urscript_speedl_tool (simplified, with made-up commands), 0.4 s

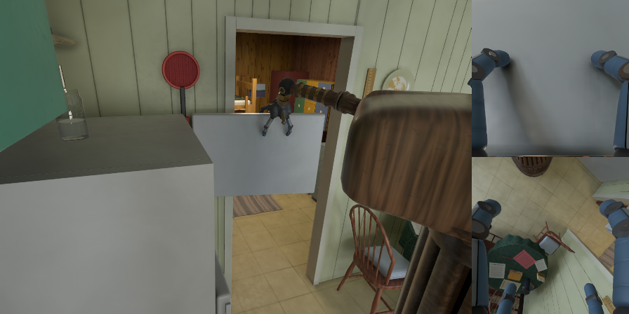R 889 58 862, -11 99 9, -11 -10 99, 195, tips 0 -110 179, 109 0 179, 0 109 179, -109 0 179. L 227 328 1425, -7 80 60, -63 43 -65, 169, tips 0 95 178, 95 0 179, 0 -94 179, -94 0 179. Camera 1917, 1 35 94, 100 -2 0

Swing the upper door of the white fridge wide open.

right: speedl(in_tool([0.001, 0.000, 0.000, 0.00, 0.00, 0.00]), a=5)
right: rq_move(0)
right: set_thumb([0.000, 0.000, 0.000])
right: set_index([0.000, 0.000, 0.000])
right: set_middle([0.000, 0.000, 0.000])
right: set_ring([0.000, 0.000, 0.000])
left: speedl(in_tool([-0.068, -0.047, 0.063, 0.07, -0.05, -0.18]), a=5)
left: rq_move(34)
left: set_thumb([0.000, 0.000, 0.000])
left: set_index([0.000, 0.000, 0.000])
left: set_middle([0.000, 0.000, 0.000])
left: set_ring([0.000, 0.000, 0.000])
